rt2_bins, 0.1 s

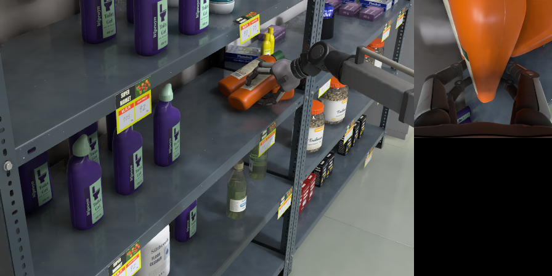R 449 -960 853, 59 -55 -59, -49 34 -80, 45, tips 18 -31 146, 18 29 145, -18 33 146, -18 -28 145. Camera 993 612 1617, -21 -84 -49, -97 23 3

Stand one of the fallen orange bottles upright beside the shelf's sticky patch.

0 131 131 131 121 128 128 194 128 128 128 128 128 128 128 128 128 128 128 128
